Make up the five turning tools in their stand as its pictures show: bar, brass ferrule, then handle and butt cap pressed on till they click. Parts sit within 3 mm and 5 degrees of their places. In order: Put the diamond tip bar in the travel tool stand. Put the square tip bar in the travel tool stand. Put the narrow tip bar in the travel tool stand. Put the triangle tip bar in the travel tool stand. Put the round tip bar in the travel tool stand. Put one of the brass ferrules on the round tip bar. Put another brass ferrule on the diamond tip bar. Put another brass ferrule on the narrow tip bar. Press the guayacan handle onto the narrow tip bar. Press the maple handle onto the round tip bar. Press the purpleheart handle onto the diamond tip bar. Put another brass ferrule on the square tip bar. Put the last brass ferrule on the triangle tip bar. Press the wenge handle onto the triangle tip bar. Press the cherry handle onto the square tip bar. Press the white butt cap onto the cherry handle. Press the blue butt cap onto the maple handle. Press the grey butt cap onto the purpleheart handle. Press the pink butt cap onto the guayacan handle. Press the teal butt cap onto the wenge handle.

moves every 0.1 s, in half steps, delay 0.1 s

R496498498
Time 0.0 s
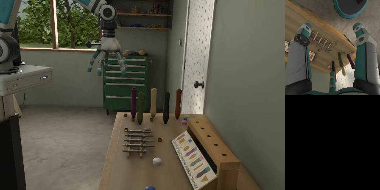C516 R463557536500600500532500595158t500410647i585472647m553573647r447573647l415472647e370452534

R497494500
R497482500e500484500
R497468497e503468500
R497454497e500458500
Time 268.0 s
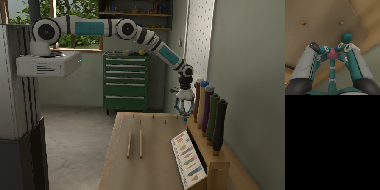C516 R566622591509600504598492484028t500478645i521493645m513518645r487518646l479493645e478504560

R503414489
R509414478500502503500
R520414460500504503500
R529412440500506500500
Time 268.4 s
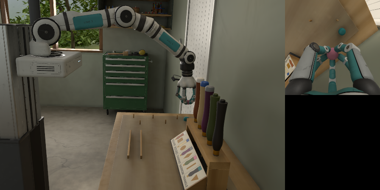C516 R568604589508600504598493483028t500478645i521493645m514518645r487518645l479493645e476493557

R534412419500508500500
R535414405500510500500
R529414399500510500500
R521414396500508500500
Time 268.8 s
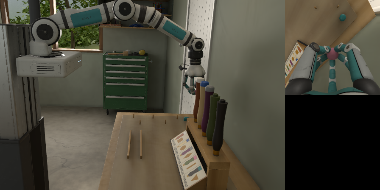C516 R576585571508600503597493477028t500478645i521493645m514518645r487518645l479493645e477486548

R513414393500508500500
R507414393500510500500
R500414394500510500500
R494414394500508500500
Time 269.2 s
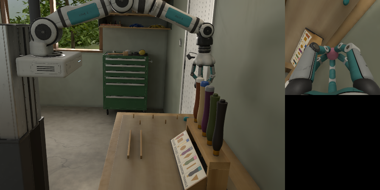C516 R579567549508600503595493471028t500478645i521493645m514518645r487518645l479493645e474477537

R489420393500508500500
R483428393499510501500
R480446393499510501500
R479464394500508500500
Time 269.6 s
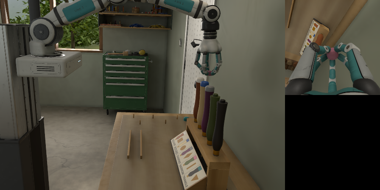C516 R577551526508600502593493465028t500478645i521493645m513518645r487518645l479493645e470470527

R477482396500508500500
R477490396500510500500
R476496394499510501500
R476498394499510501500
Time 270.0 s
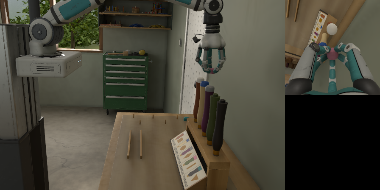C516 R572548504508600502591493458028t500478645i521493645m513518645r487518645l479493645e468467518

R477500396500508500500
R481500397500508500500
R484500400499510499500
R488502408499508499500
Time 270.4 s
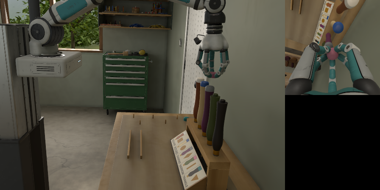C516 R569548481508600502588494452028t500478645i521493645m513518645r487518645l479493645e467470509

R493514425500506500500
R495526445499504501500
R497528470
R496518490499502499500
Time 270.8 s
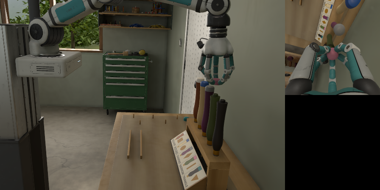C516 R568552466508600501586494449028t500478645i521493645m513518645r487518645l479493645e468476503

R496508498
hold
hold
hold
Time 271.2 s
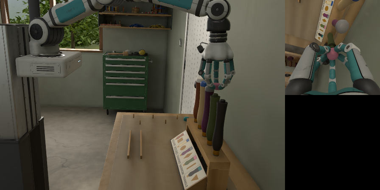C516 R567554465509600501585493448028t500478645i521493645m513518645r487518645l479493645e468476502

hold
R497500503
hold
R497498503
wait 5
R496508501501500499500
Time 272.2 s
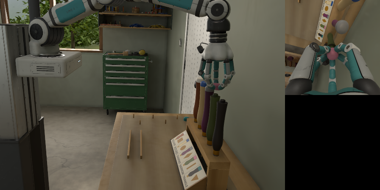C516 R567554466509600501585493448028t500478645i521493645m513518645r487518645l479493645e468476503

R496516501
R497520500501500499500
R497518500
R497518500
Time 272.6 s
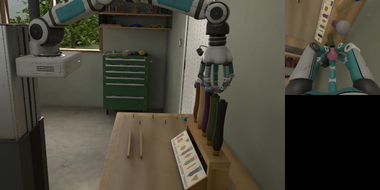C516 R567558466509600502585493448028t500478645i521493645m513518645r487518645l479493645e468477502

R497518500
R497522500
R496524501i475509484m483479484l524508485
R496530501t500520488i472510481m481476480r519476480l528509481
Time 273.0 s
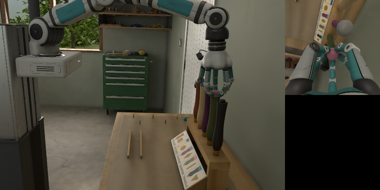C516 R568561466510599502585492448028t500478645i521493645m514518645r487518645l479494645e469477502

R497534503t500523486i468511477m480473477r520473477l532510477
Rt500525484i466511474m478470474r521471474l534511474
R496532501
hold
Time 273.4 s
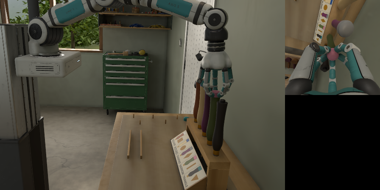C516 R567561466511599501585492448028t500479644i521493645m514518645r487518645l480494644e469478502

hold
R497514500
R497498500
R499490501
R496484501
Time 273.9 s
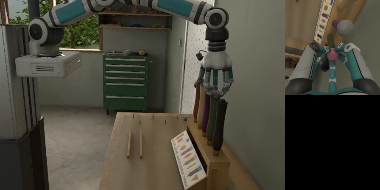C516 R568561466509600502585493448028t500479645i521493645m514518645r487518645l480494645e469478502

Rt500520489i472510481m481476481r518476481l528509481
R493486501
R496492501t500522486i469511477m479473477r520473477l531510477
Rt500525484i465512474m478471474r521471474l534511474
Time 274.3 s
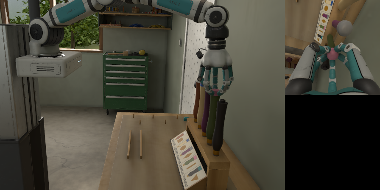C516 R567559466509600502585493448028t500479645i521493645m514518645r487518645l480494645e468477502

hold
R499500501
R496504501
R496508501
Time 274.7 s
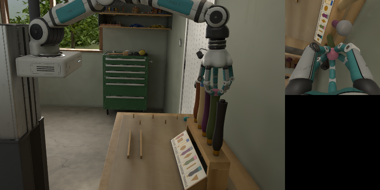C516 R567560466509600502585493448028t500479645i521493645m514518645r487518645l480494645e468477502

R497506500
R497504500
Ri467511475m479472476r521472476l533510476
Rt500519489i473509482m483478483r517478483l526508483
Rt500518490i475509483m484479484r516479484l525508484
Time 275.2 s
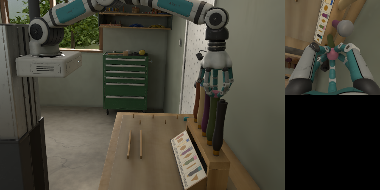C516 R567561466510600502585493448028t500479645i521493645m514518645r487518645l480494645e469477502

Rt500520488i471510480m482476481r518476481l528509481
Rt500513493i482506490m488485490r511485490l518506490
Rt500502499i496501499m498497499r502497499l503501499
Rt500499500i501500500m500501500r500501500l499500500
hold
Rt500500499i500500499m500500499r500500499
Rt500499500i500500499l500500499
Rt500496500i503499500m502503500r498503500l497499500
Rt500494500i506498500m503505500r496505500l494498500
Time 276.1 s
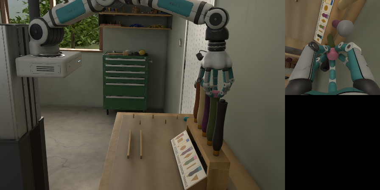C516 R567561466509600502585493448034t500475645i524492645m516520645r485520645l477493645e469478502

Rt500494501i506498501m503505501r496505501l493497501
Ri504499501r498503501l495498501
Rl498499501
hold
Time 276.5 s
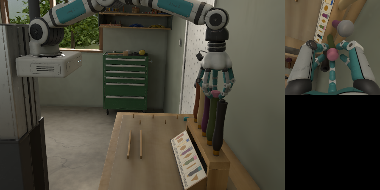C516 R567561466509600502585493448046t500469646i529490646m519525646r482525646l471490646e469478502

hold
R497490503
R497480503
R497464500
R497452500
R497446500
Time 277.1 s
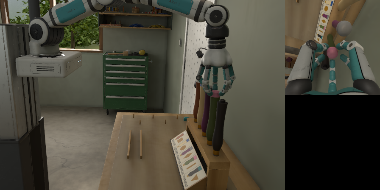C516 R567556466509600502585493448046t500469646i529490646m519525646r482525646l471490646e468476502

R497448500
R497462500
R499474501
hold
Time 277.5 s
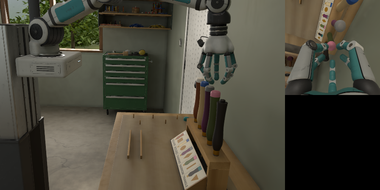C516 R567547466509600502585493448046t500469646i529490646m519525646r482525646l471490646e467474503

R496494501
hold
hold
B500501500
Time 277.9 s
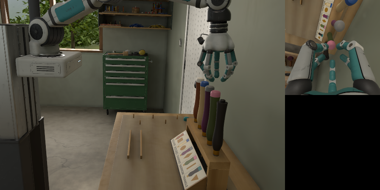C516 R567546466509600502585493448046t500469646i529490646m519525646r482525646l471490646e467474503

B500507500
R499498501 B500518500
B500532500
B500544500
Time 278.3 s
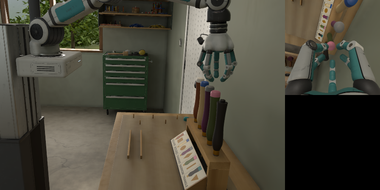C516 R567547469509600502585493448046t500469646i529490646m519525646r482525646l471490646e467474510

B500554500
B500560499
B500563499
B500562500
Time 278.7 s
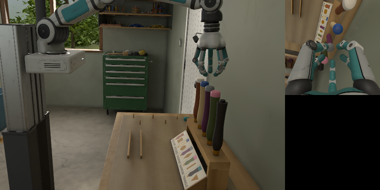C516 R567546494509600502585493448046t500469646i529490646m519525646r482525646l471490646e466474535

B500559500
B500553500
B500545500
B500534500
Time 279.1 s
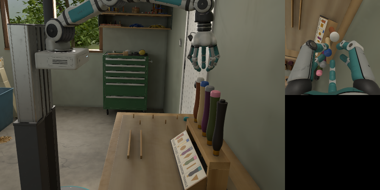C516 R567546519509600502585493448046t500469646i529490646m519525646r482525646l471490646e466474558

B500521500
hold
hold
hold
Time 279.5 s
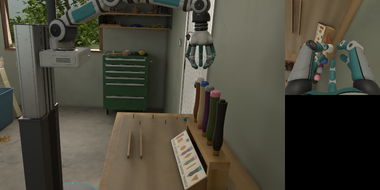C516 R566546527509600502585493448046t500469646i529490646m519525646r482525646l471490646e466474563

hold
hold
hold
hold
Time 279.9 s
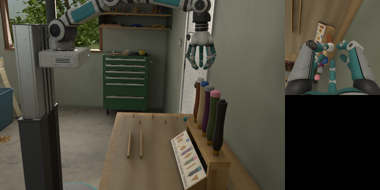C516 R566546526509600502585493448046t500469646i529490646m519525646r482525646l471490646e466474563

hold
R496498501t500499500i501500500r499501500l499500500
R498498510t500495500i504499500m502504500r497504500l496499500
R500502524500502500500i505499500m503504500l495498500
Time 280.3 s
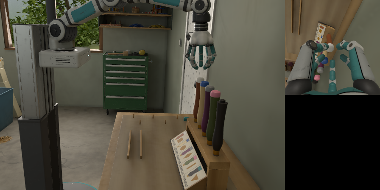C516 R566546526509600502585493448046t500469646i530490647m519525646r482525646l470490646e466474563

R505522544500506500500i504499500
R510544564499506501500l498499500
R518568579500508503500
R525582586501510501500
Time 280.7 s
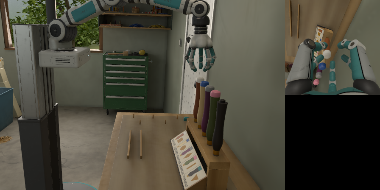C516 R569553537509600501583493445055t500464646i534489647m521529646r479529646l466489646e468474569

R529590587500510500500
R531588589500508500500
R531588589500508500500
R529588587500510500500
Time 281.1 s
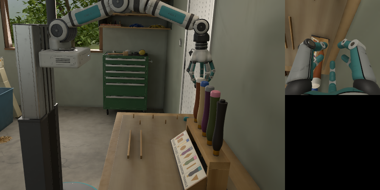C516 R575572556507600501579494439055t500464646i534489647m521529646r479529646l466489646e475484576

R526588587500510503500
R522588589501510501500
R513590591500510500500
R504588592500510500500
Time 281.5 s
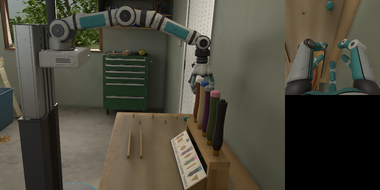C516 R581592575506600500574496433055t500464646i534489647m521529646r479529646l466489646e481500585

R492586592500510500500
R480588590500508500500
R467588585500508500500
R459586576500508500500
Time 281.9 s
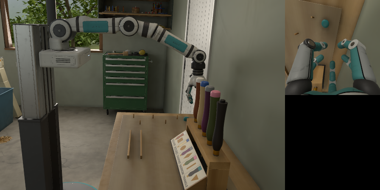C516 R579612595505600499570496428055t500464646i534489647m521529646r479529646l466489646e482509595

R461576558500508500500
R466568540501506501500
R478548520
R490528510
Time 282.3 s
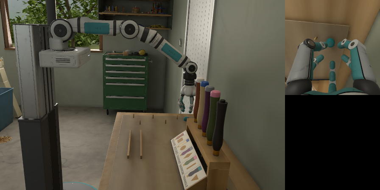C516 R572628607504600499566497425055t500464646i534489647m521529646r479529646l466489646e482513600

R496510501
hold
hold
hold
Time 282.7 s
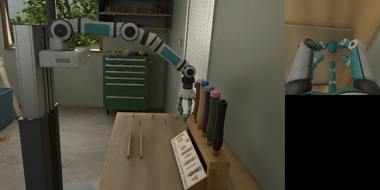C516 R571631607504600499566497425055t500464646i534489647m521529646r479529646l466489646e482514600

hold
hold
R499498496
R497496494
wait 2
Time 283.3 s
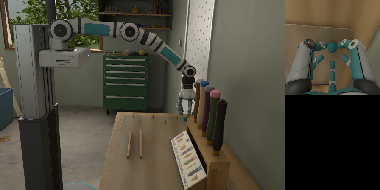C516 R571630607504600499566497425055t500464646i534489647m521529646r479529646l466489646e482514600

hold
R499508496499502499500t500503500i497501500m498498500r502498500l503501500
R497520494t500504500i495501500m497497500r503496500l504502500
R496528496t500504500m497497500
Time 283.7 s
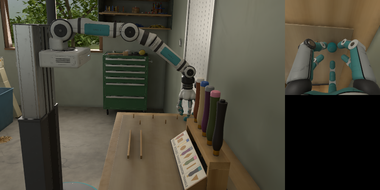C516 R571633606505600498565496424051t500467646i532490647m520528646r480527646l468489646e482516600

R497532497t500500501i499500500m500499500r500499500l501500500
R499528499501500499500t500507498i490503496m494491496r506491496l511503496
R496522498t500501500i499501500m500499500r501499500l501500500
R496512498t500504499i495502499m497496499r503496499l504502499
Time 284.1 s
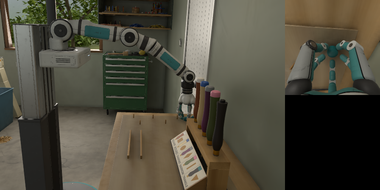C516 R571639606505600499565496424039t500472646i526492645m516522645r484521645l475492645e482522600

R497506497t500510496i487504495m492489495r508490495l512504495
R499500499t500499501i502499501m501501501r499502501l498499501
hold
Rt500494502i507498502m505507503r495507503l493498503
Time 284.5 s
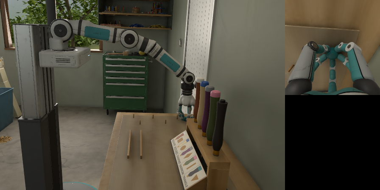C516 R571640606505600499565496424038t500472646i525492646m516521645r485521645l474492645e481524600

Rm502504502r497504502l496499502
Rt500499500i501500501m501501501r499501501l499500501
hold
Rt500504500i497501500m498497500r503496500l504501500
Rt500505500i494502500m496495500r504495500l506502500
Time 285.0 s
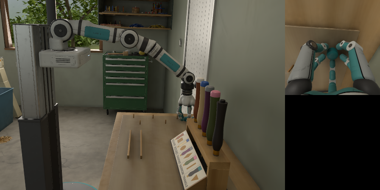C516 R571640606505600499565496424044t500470647i528491647m518524647r483524647l472491647e481524600

Rt500505500r504495500
Rt500505500i495502500m496495500r503495500l506502500
Rt500503499i496501498m497496498r503496498l505501498
Rt500511494i484505491m490486491r510486490l516505491
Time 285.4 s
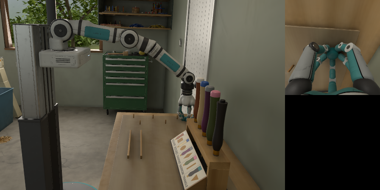C516 R571640606505600499565496424032t500476647i523493647m514519647r486519647l477493647e481524600

Rt500519489i472509482m483477482r517476481l527509482
Rt500522487i470510480m482475480r518475480l530510479
Rt500525485i466511476m480472476r520472476l533511476
Rt500526484i465511474m479471475r521471475l534512474
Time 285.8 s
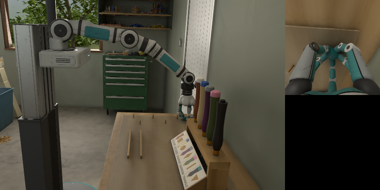C516 R571640606505600499565496424028t500477645i522494646m513518645r487517645l479493645e481524600

Rt500526483i465510473m479471474r521471474l535512473
hold
hold
R497486497
R496476496
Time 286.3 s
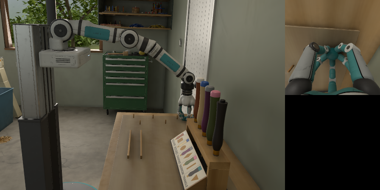C516 R571640606505600499565496424028t500478645i522494645m513518645r487517645l480493645e482523600

R492466486
R485464473
R476460457
R463460445
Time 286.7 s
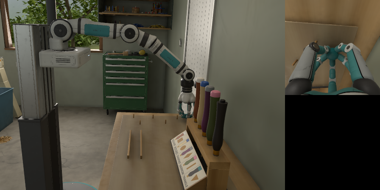C516 R570633603505600499565496424028t500478645i522494645m513518645r487517645l480493645e482511597

R447456448
R433454466
R425454493
R423454517i464509473m480470473r522471474
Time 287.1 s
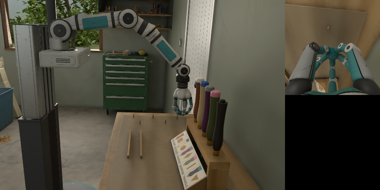C516 R558624594505600499565496424027t500478645i522494645m513518645r487517645l480493645e478490594

R425454534
R428454537
R432458533
R438464524
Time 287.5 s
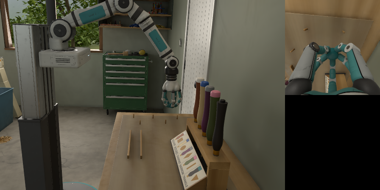C516 R542615601506600499565495424028t500478645i521493645m513517645r488518645l479494645e471473598

R454474512
R472482505
R486490499
Rm478472474r520470474l535509473
